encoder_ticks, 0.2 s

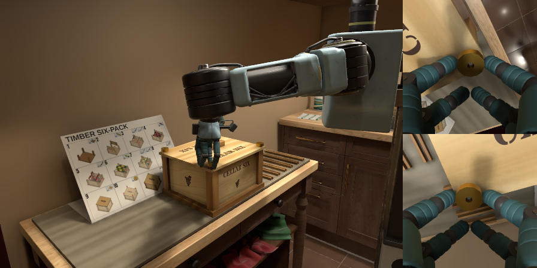R joints 71 25 -69 65 -115 91 158, 597 -181 199, 7 -4 -100, 53 85 0, 26, tips 19 -22 131, 19 21 131, -19 8 128, -19 -9 128. L joints 81 46 -93 113 -104 86 -158, 436 157 198, 6 6 -100, -70 72 0, 26, tips 19 22 131, 19 -21 131, -19 -8 127, -19 9 127. Torso joints 861. Base. Camera 16 906 533, 48 -83 -27, -87 -49 -3
2850,2336,1260,2792,734,3087,3849,26,19,-22,131,19,21,131,-19,8,128,-19,-9,128,2969,2568,994,3331,864,3026,253,26,19,22,131,19,-21,131,-19,-8,127,-19,9,127,861,0,0,2048

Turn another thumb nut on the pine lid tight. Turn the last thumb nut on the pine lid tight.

2862,2340,1240,2792,767,3057,3518,36,19,-26,131,19,26,131,-19,21,130,-19,-21,130,2952,2566,1014,3331,874,3061,582,35,19,25,131,19,-25,131,-19,-21,130,-19,21,130,861,0,0,2048
